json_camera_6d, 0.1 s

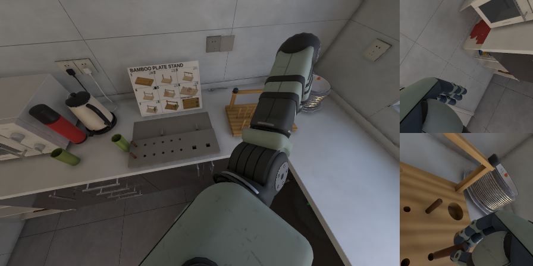R 459 -84 758, 1 55 83, 69 -60 40, 5, tips 13 30 104, 20 47 105, 5 47 105, -8 36 48. L -572 333 195, -1 55 84, 99 10 -6, 81, tips 13 10 103, 18 -89 104, 3 -89 105, -11 -90 102. Base. Head -48 56. Camera 1501, 0 -55 -83
{"right": {"position": [0.459, -0.084, 0.758], "rotation": [-0.721, -0.575, 0.387, 0.693, -0.603, 0.395], "gripper": 0.005, "thumb": [0.013, 0.030, 0.104], "index": [0.020, 0.047, 0.105], "middle": [0.005, 0.047, 0.105], "ring": [-0.008, 0.036, 0.048]}, "left": {"position": [-0.572, 0.333, 0.195], "rotation": [0.117, -0.829, 0.547, 0.993, 0.101, -0.059], "gripper": 0.081, "thumb": [0.013, 0.010, 0.103], "index": [0.018, -0.089, 0.104], "middle": [0.003, -0.089, 0.105], "ring": [-0.011, -0.090, 0.102]}, "base": [0.000, 0.000, 0.000], "head": [-0.837, 0.986]}

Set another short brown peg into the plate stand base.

{"right": {"position": [0.459, -0.079, 0.764], "rotation": [-0.721, -0.574, 0.388, 0.693, -0.604, 0.394], "gripper": 0.000, "thumb": [0.014, 0.035, 0.103], "index": [0.019, 0.044, 0.104], "middle": [0.005, 0.044, 0.104], "ring": [-0.008, 0.036, 0.048]}, "left": {"position": [-0.572, 0.332, 0.195], "rotation": [0.117, -0.829, 0.547, 0.993, 0.101, -0.059], "gripper": 0.081, "thumb": [0.013, 0.010, 0.103], "index": [0.018, -0.089, 0.104], "middle": [0.003, -0.089, 0.105], "ring": [-0.011, -0.090, 0.102]}, "base": [0.000, 0.000, 0.000], "head": [-0.835, 0.986]}
